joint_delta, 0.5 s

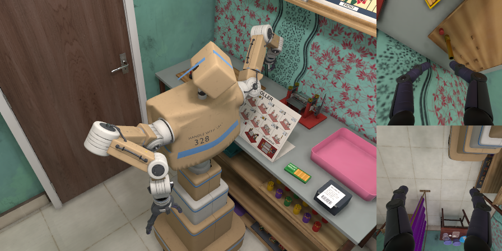R joints -13 134 16 133 -56 28 64, 273 -383 229, 0 0 -100, 0 100 0, 126, tips 0 -74 146, 0 74 147. L joints 40 141 -117 88 -33 13 99, -253 735 186, -37 26 -89, -63 -77 3, 39, tips 0 30 146, 0 -26 147. Torso joints 503. Base. Camera 842 -669 1345, -59 42 -69, 60 80 -2

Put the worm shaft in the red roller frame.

R501500500500500500500500 L554507434505507436538493t500496500i500501500 B500500500
